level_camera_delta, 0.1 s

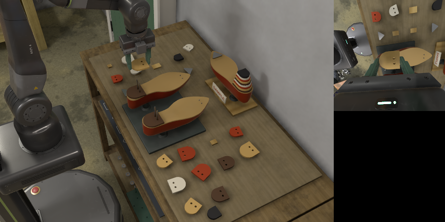R -96 856 965, 0 100 1, 92 0 39, 57. Base. Camera 1919, 0 76 66, 100 0 0

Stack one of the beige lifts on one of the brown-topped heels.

R489502456499494500490 B500500500
